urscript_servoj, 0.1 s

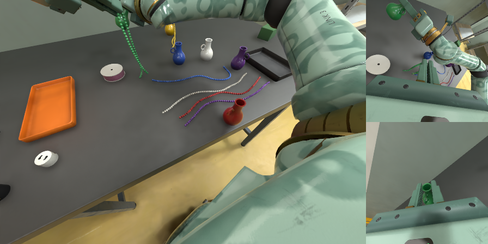R joints 134 46 -109 94 30 -48 -40, 833 -250 139, 99 6 -15, -4 -80 -60, 22. L joints 122 6 -64 77 -110 73 14, 639 -151 188, 23 -78 -58, -70 -55 46, 4. Torso joints 61. Camera 269 -44 270, 43 -35 -83, -63 -78 0
servoj([2.3398, 0.8017, -1.8990, 1.6396, 0.5318, -0.8396, -0.7006]) # right
rq_move(203) # right
servoj([2.1310, 0.1046, -1.1232, 1.3516, -1.9133, 1.2824, 0.2360]) # left
rq_move(247) # left
set_torso([0.061])

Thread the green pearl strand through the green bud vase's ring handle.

servoj([2.3284, 0.8495, -1.8741, 1.7001, 0.5103, -0.8367, -0.6627]) # right
rq_move(254) # right
servoj([2.1422, 0.1007, -1.1205, 1.3423, -1.9079, 1.2897, 0.2309]) # left
rq_move(255) # left
